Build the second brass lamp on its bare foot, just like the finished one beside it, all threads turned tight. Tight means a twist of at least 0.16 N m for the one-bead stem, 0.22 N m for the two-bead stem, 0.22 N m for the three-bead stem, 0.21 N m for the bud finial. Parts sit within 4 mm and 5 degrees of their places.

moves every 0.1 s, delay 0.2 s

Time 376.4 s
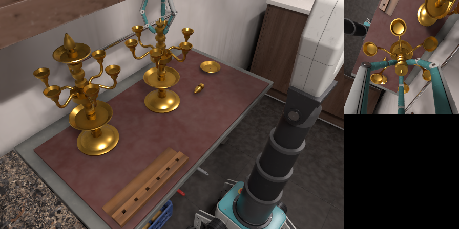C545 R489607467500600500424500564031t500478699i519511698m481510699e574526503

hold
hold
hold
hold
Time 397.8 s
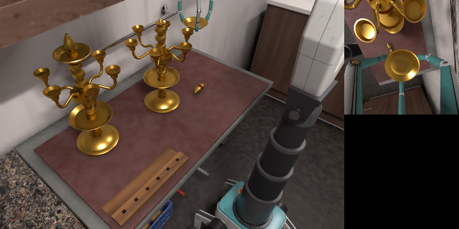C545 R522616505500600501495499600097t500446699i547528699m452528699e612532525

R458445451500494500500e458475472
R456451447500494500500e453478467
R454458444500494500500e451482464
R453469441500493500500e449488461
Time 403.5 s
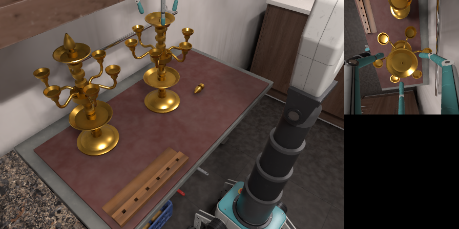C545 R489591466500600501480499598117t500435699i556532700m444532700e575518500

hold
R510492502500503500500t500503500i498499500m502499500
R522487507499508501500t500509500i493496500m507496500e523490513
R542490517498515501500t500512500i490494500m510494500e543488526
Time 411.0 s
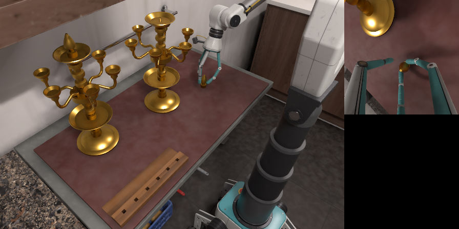C545 R537683493481594472555534577039t500466700i519510702m480510702e630572531

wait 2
Rt500503500i505503500m495503500
Ri504502500m496502500
Ri504502500m496502500
Ri503502499m497502499
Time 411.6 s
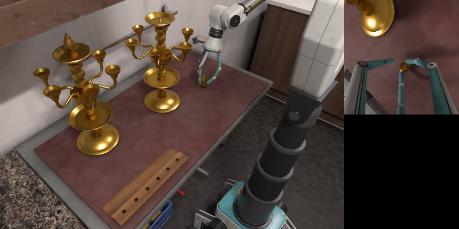C545 R537683493481594472555534577041t500467700i521511702m478511702e630572531

Ri502502499m498502499
Ri502503499m498503499
Ri502503499m498502499
Ri502502499
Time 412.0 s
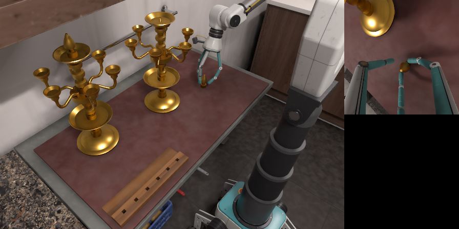C545 R537683493481594472555534577046t500469700i525513701m475513701e630572531

Ri501501499m499501499
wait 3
R501499499503500498500
R501499499507500495500
R501499499511500493500
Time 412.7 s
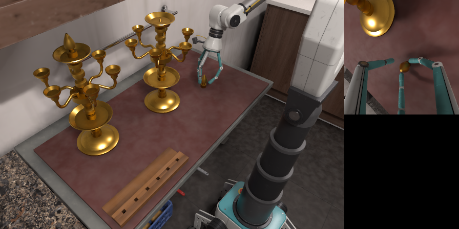C545 R537683493481594472555534577050t500469700i527516700m473516700e630572531

R500499500514500491500
R500499499515500490500
R499500497515500489500
R498500496514500491500e467495495
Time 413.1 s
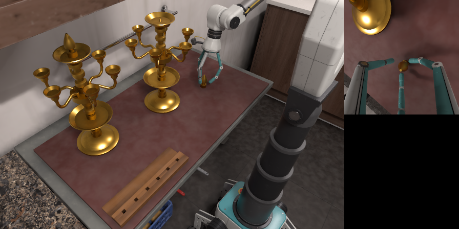C545 R538683494489598483557520580050t500469700i527516700m473516700e623571530

R498500497512500492500
R499499498508500495500
R500499498
hold
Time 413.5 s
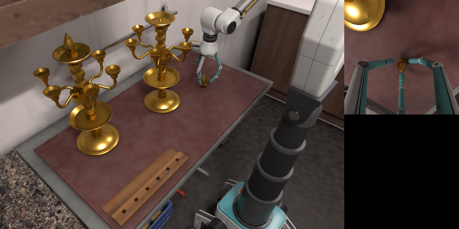C545 R538684494498600497558504581050t500469700i527516700m473516700e614570529

hold
hold
hold
Rt500506500i494497500m505497500
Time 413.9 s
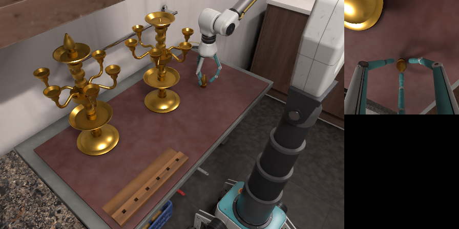C545 R538684495500600500558500582050t500469700i527516700m473516700e612569529

Rt500512500i490494500m510494500
Rt500512500i489493500m511494500
Rt500504499i495497499m505497499
Rt500512496i484491494m515491494
Rt500523491i472483487m528484487
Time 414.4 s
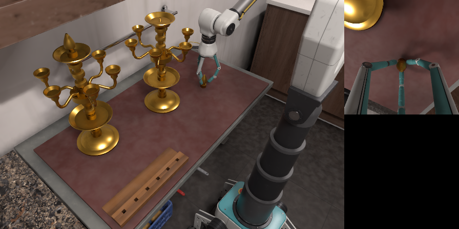C545 R538684495500600500558500582029t500479700i518511700m481511700e612569529

Rt500530488i463479481m536479482
Ri464479482
R500491499t500527490
R499478499500499500500
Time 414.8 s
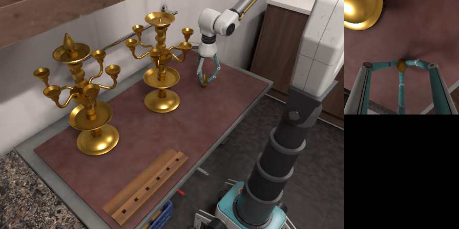C545 R538684495500600500558500582024t500482698i515510699m484510699e612569529

R496459502500494500500i465478481m536479482
R492440505500487500500e505464503
R487426508500477500500
R484418507500466500500
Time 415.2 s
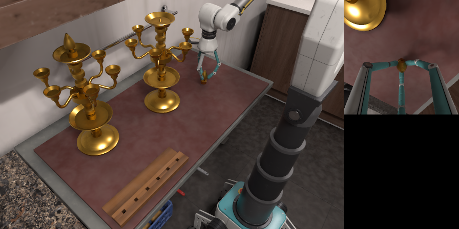C545 R537674495500600500553500585024t500482698i515510699m484510699e613564529

R482416505500457500500e499450497
R480415501501451500500
R478416497501449500500
R477418494500448500500
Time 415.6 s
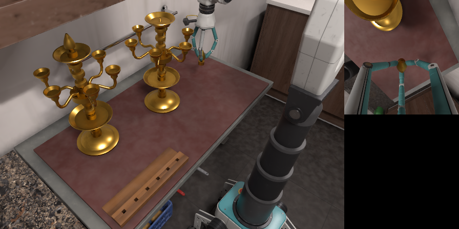C545 R532651498500600500520500598024t500482698i515510699m484510699e614552530

R476422491500448499500
R475426489500448499500e483468488
R474430485500448499500
R473434482500448500500
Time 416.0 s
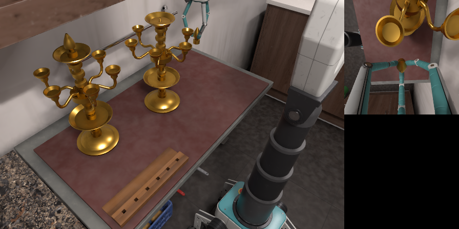C545 R525625497500600500463500593024t500482698i515510699m484510699e611538527

R473439480500448500500
R472444479500448500500
R472449477500448500500e472485483
R471454474500448500500
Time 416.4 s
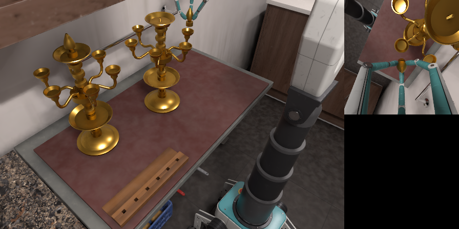C545 R516603492500600500417500556024t500482698i515510699m484510699e603530522

R471459473501448501500
R471464471501448501500
R471470471501449500500
R471476470500449500500e467499479
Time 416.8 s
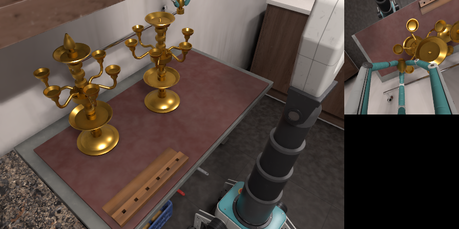C545 R506589484499600500400499501024t500482698i515510699m484510699e593525516

R471483470500449500500e468501479
R471489469500450500500e469504479
R474498471500458501500t500526491i465477482e471509482
R479507475500470500500e477511486
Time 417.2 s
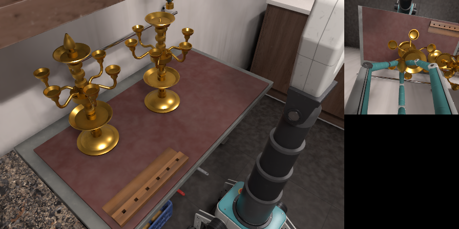C545 R495581474500600500420499440024t500482698i515510699m484510699e579525507

R485512482500483500500e485510491
hold
hold
R500500498500499501500
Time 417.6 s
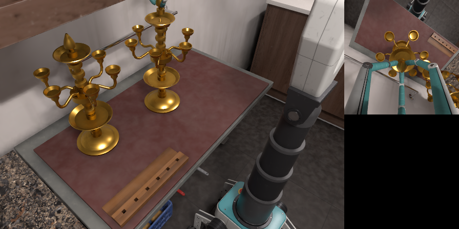C545 R489584467500600499438499421024t500482698i516509699m484510699e573527504

R501499498
hold
hold
hold
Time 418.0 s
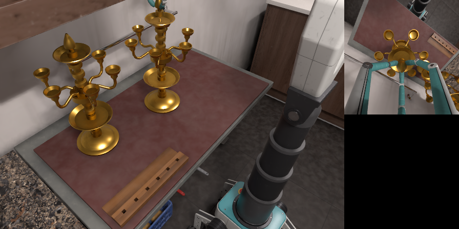C545 R489584467499600499440499420024t500482698i516509699m484510699e573528504

R500500498
R501502498
R501503498
R501503498
R500503498
R500504498
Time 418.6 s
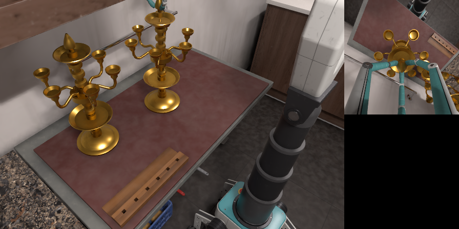C545 R489585467499600499440499420024t500482698i516509699m484510699e573528504

R500505498
R500506498
R500506498
R500506498
